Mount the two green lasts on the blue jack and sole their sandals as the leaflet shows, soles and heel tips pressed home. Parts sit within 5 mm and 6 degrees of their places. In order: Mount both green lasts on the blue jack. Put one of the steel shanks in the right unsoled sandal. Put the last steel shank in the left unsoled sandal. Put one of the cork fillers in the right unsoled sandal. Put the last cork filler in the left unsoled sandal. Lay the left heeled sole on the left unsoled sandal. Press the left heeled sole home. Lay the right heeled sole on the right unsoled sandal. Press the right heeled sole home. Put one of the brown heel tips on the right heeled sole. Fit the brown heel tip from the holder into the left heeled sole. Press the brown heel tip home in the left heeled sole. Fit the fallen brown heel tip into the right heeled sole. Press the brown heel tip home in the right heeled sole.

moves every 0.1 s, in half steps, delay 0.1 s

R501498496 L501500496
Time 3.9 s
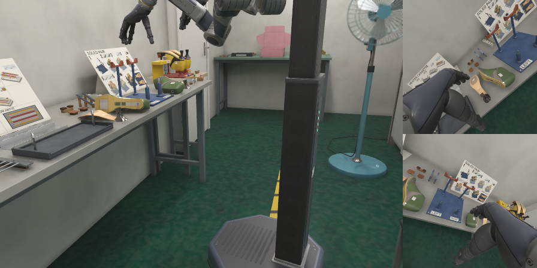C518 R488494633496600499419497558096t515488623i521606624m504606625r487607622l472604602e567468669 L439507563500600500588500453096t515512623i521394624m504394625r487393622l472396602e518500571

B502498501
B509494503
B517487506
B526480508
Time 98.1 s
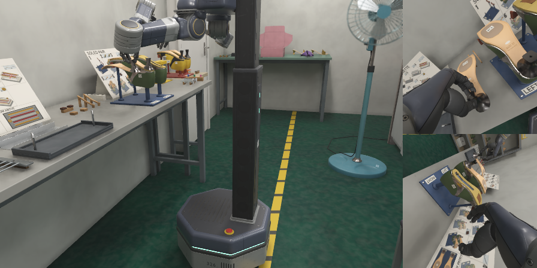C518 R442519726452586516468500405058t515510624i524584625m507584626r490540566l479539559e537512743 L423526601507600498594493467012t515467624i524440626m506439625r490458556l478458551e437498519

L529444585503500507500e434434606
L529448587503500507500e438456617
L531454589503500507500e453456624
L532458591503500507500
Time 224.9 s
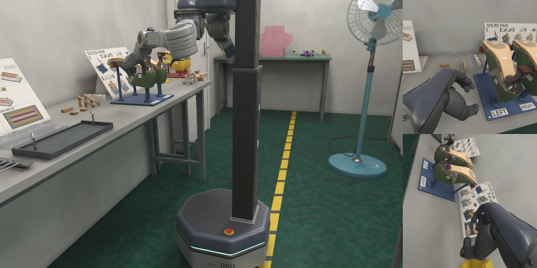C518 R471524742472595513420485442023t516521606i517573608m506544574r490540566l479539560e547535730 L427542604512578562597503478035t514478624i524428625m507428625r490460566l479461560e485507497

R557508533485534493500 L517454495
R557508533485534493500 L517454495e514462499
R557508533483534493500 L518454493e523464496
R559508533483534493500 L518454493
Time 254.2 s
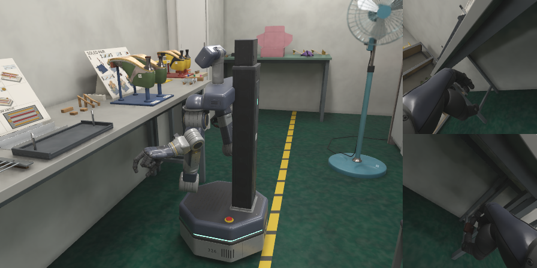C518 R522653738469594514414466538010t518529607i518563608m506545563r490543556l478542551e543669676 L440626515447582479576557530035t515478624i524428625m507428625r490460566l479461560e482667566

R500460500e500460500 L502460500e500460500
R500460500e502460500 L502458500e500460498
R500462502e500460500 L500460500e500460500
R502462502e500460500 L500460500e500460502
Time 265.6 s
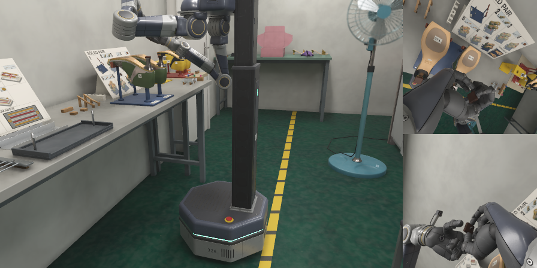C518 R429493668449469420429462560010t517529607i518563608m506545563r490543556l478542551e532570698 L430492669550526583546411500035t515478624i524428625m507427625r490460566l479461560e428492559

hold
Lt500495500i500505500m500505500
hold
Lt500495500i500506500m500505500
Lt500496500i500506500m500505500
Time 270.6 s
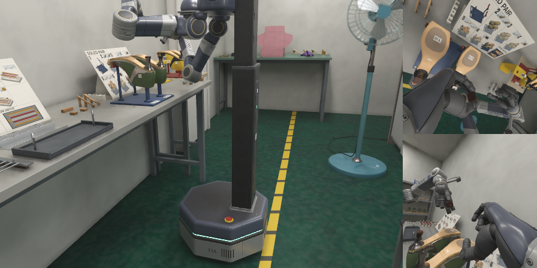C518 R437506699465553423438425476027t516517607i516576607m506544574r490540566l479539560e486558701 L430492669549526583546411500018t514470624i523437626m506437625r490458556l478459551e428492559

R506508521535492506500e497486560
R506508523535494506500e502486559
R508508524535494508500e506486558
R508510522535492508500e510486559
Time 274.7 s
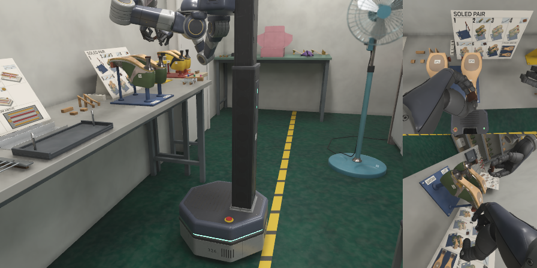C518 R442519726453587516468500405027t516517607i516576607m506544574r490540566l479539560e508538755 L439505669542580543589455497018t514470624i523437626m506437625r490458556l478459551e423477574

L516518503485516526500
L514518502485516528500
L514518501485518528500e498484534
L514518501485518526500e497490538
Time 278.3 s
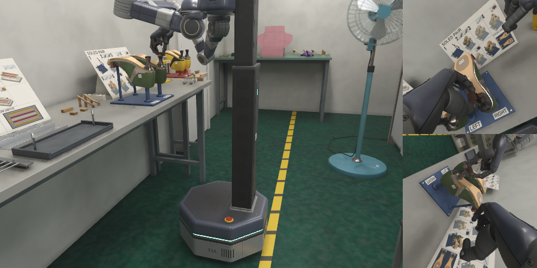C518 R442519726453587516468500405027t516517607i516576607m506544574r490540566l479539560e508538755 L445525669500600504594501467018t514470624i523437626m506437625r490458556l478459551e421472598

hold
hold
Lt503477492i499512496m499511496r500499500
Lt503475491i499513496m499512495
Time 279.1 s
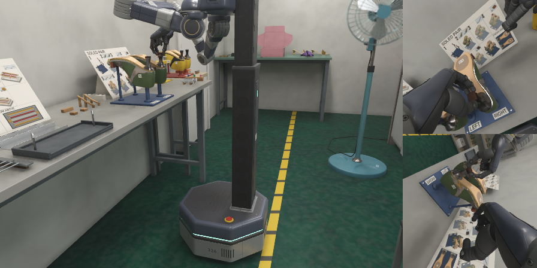C518 R442519726453587516468500405027t516517607i516576607m506544574r490540566l479539560e508538755 L445525669500600504594501467018t514470624i525438626m506437625r490457556l478459551e421472597

hold
L501508496
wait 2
Lt504471488i497515494m499514494
L501510496t504470488
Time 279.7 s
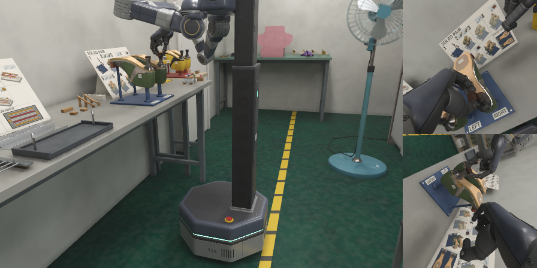C518 R442519726453587516468500405027t516517607i516576607m506544574r490540566l479539560e508538755 L445526669500600504594501467018t514470624i525438626m506437625r490457556l478459551e421472598

L501512496
L501514496i497515495
L501514496
L501516496
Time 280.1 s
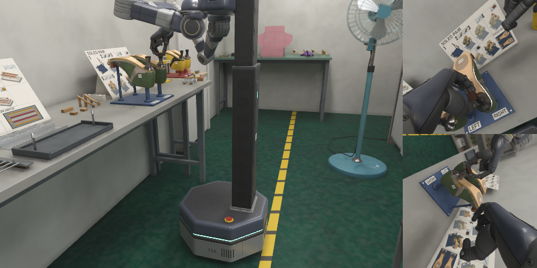C518 R442519726453587516468500405027t516517607i516576607m506544574r490540566l479539560e508538755 L445526669500600505594501467017t514470624i524438625m505437625r490457556l478459551e421472598

hold
hold
L501512496498500498500t504473490m500513495
L501508496t503477492i498513496m500511496
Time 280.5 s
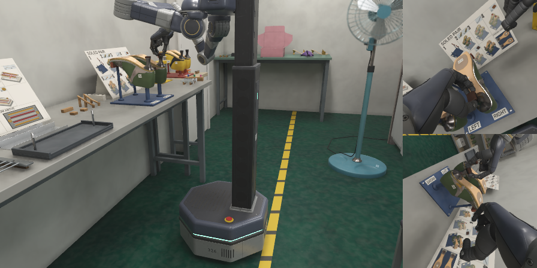C518 R442519726453587516468500405027t516517607i516576607m506544574r490540566l479539560e508538755 L445526669500600505594501467017t514470624i524438625m505437625r490457556l478459551e420473598

L501506496t503479493i498511496m500509496
L503504496t502481494i498510497m500508497
L503502496t502483495i498509497
L503500496t502484496m500507498
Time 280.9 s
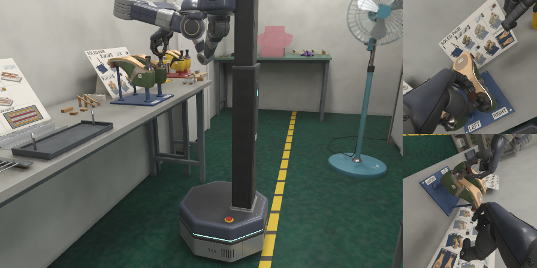C518 R442519726453587516468500405027t516517607i516576607m506544574r490540566l479539560e508538755 L445526669501600504594501467018t515470624i524437625m506437625r490457556l478459551e420473598

Lt502485496i499508498
hold
Lt501485496m500506498
Lt501486496
Lt501489497i499506498m500505498
L502500498t500496499i500502499m500502499
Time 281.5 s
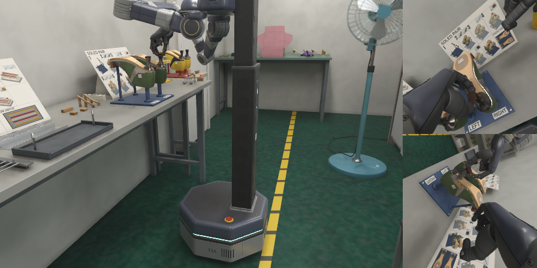C518 R442519726453587516468500405027t516517607i516576607m506544574r490540566l479539560e508538755 L445526669501600504594500467019t515471624i524437626m507437625r490457556l478459551e420473598

Lt500501500i500499500m500499500
Lt500502500i500498500m500498500
Lt500503500i500497500m500497500
hold
Lt500501500i500497500r500501501l500501501
L501498496r500502504l501502503
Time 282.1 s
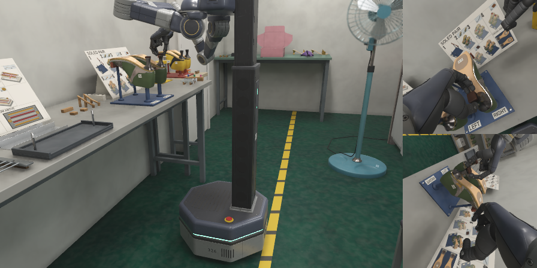C518 R442519726453587516468500405027t516517607i516576607m506544574r490540566l479539560e508538755 L445526669501600504594500467026t514474624i524434626m507433625r490457556l478459551e420473598

Li500499500l501502505
Lt501499500r500501507
L502498498i500501500
L502490498r500500504l500500502
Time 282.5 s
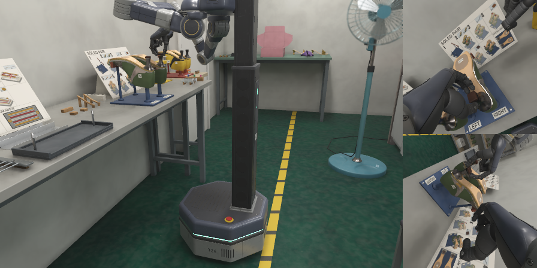C518 R442519726453587516468500405027t516517607i516576607m506544574r490540566l479539560e508538755 L445526669501600504594500467026t515474624i524432626m507433625r490460563l479461556e420473598

L502482498498502500500r500500502
L502478498496502501500l500500502
L502478498494502501500r500500501
L502484498496500501500l500500502
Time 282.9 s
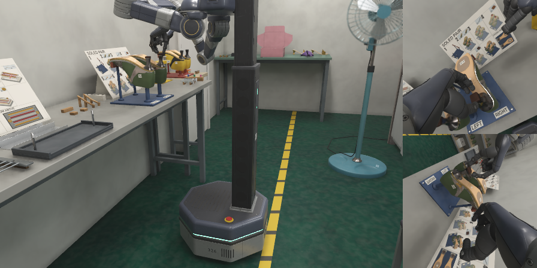C518 R442519726453587516468500405027t516517607i516576607m506544574r490540566l479539560e508538755 L445522669501600502594500466025t515474624i524433626m507433625r490460565l478461558e421471598

hold
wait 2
Lt500495500i500506500m500505500
hold
Lt500495500i500506500m500505500
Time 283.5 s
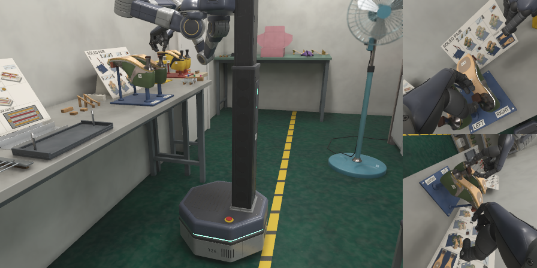C518 R442519726453587516468500405027t516517607i516576607m506544574r490540566l479539560e508538755 L445521669500600500594500466023t515473624i524434626m507434625r490460566l478461560e421470599

Lt500496500i500506500m499505500
Lt500496500i500506500m500505500
Lt500496500i500506500m500505500
Lt500495500i499507500m500505500
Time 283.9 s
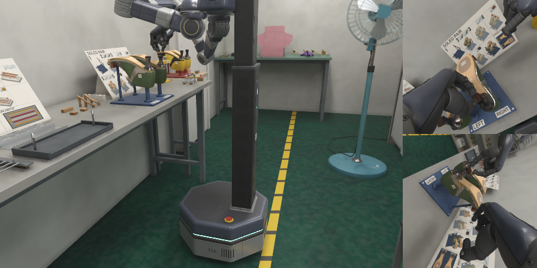C518 R442519726453587516468500405027t516517607i516576607m506544574r490540566l479539560e508538755 L445521669500600500594500466009t515466624i524443626m506441625r490460566l478461560e421470599

Lt500495500m500505500
Lt500495500m500505500
Lt499495500i500502499
Lt500497499i500502499m500502499
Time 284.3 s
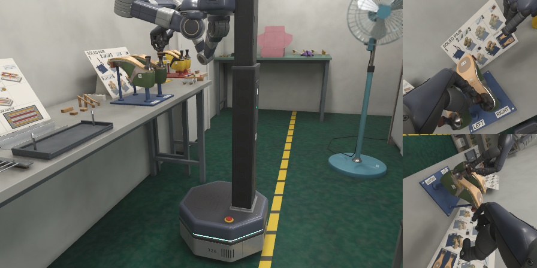C518 R442519726453587516468500405027t516517607i516576607m506544574r490540566l479539560e508538755 L445521669500600500594500466000t516461625i523449626m507448626r490460566l478461560e421470599

Lt500493497i499504498m499504498r500500499l501500499
Lt501492497r500500497l501499497
Lt500496499i500502499m500502499
Lr500500497l500500497
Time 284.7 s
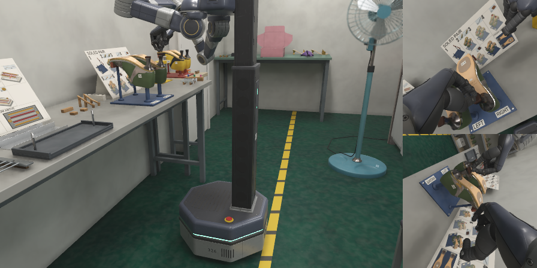C518 R442519726453587516468500405027t516517607i516576607m506544574r490540566l479539560e508538755 L445521669500600500594500466000t515458624i523450625m506450625r490460564l479460557e421470599

L500502498r500500497l500500498
L502506498r500499498e500498498
L503510496e500498498
L503510496
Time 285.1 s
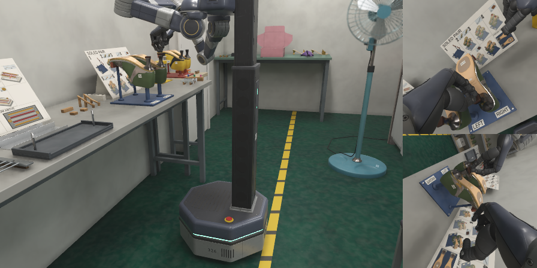C518 R442519726453587516468500405027t516517607i516576607m506544574r490540566l479539560e508538755 L445522669500600501594500466000t515459624i524450625m506449625r490459561l479460555e421470599

L501508496
L501510496t501494498i499503499m499503499
L501514496t501488495i498506498m499506497r499500499
L501516496t502483493i497508497m499507496r499499498l500499498
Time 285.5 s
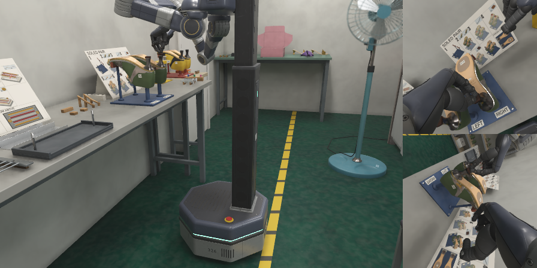C518 R442519726453587516468500405027t516517607i516576607m506544574r490540566l479539560e508538755 L445522669500600501594500466000t515459624i524451625m506450625r490459561l479460555e421470599

L501520494r500500497
L501522492t502485494r500499497l500499498
L501522492l500499498
L501522492
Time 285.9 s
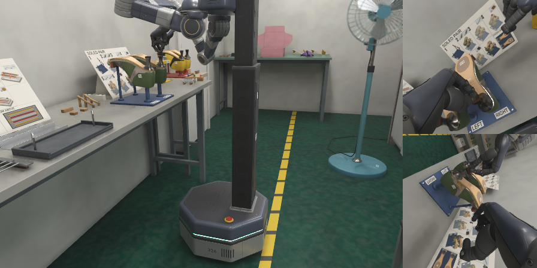C518 R442519726453587516468500405027t516517607i516576607m506544574r490540566l479539560e508538755 L445523669500600502594501466000t515457623i523451625m505452623r490458558l478459553e421470599

Lr500499498
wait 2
L501522492501504496500
L500524490507508495500
L500524488509510496500
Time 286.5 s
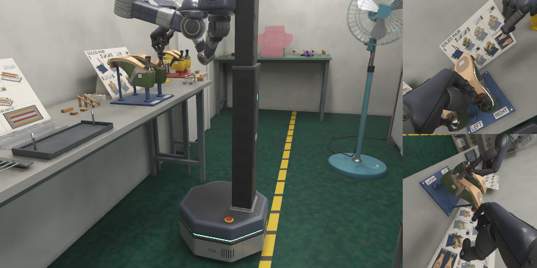C518 R442519726453587516468500405027t516517607i516576607m506544574r490540566l479539560e508538755 L445523669501600503594500465000t515457623i523451625m505452623r490457556l478458551e421471597

L502520488509510496500l500500499
hold
L501522494
hold
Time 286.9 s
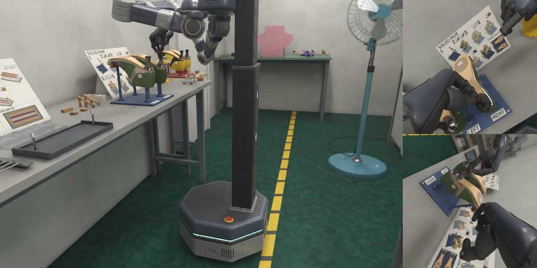C518 R442519726453587516468500405027t516517607i516576607m506544574r490540566l479539560e508538755 L445524669503599510592502460000t515457623i523451625m505452623r490457556l478458551e420475591

hold
hold
L503514494
L503508496498500500500
L502500498500500500500
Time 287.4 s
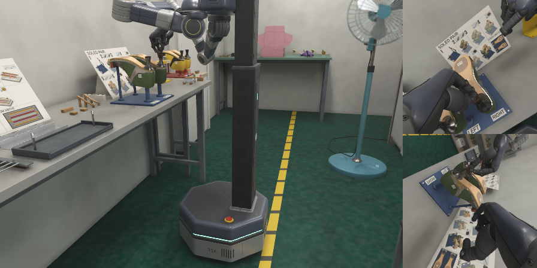C518 R442519726453587516468500405027t516517607i516576607m506544574r490540566l479539560e508538755 L445524669503599510592501460000t515457623i523451625m505452623r490457556l478458551e420475591

L504494499
L504484499
L502476498e505486497
hold
